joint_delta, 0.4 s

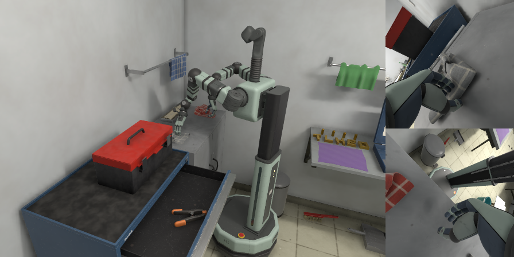R joints 103 24 77 112 66 -14 171, 412 -42 975, 51 26 -82, -85 0 -52, 24, tips 12 21 104, 17 58 105, 3 58 105, -11 58 102. L joints 113 0 25 93 64 -28 92, 454 250 915, 0 0 -100, 31 -95 0, 28, tips 12 -19 105, 18 -59 105, 3 -60 105, -10 -60 102. Torso joints 797. Base. Camera -623 1458 1734, 56 -71 -44, -78 -63 2

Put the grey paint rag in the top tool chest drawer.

R500500500499500500499499t500500500i500501499m500500500r500500500 L498500499498499501499492t500494500i500504500m500505500r500505500 B500500500
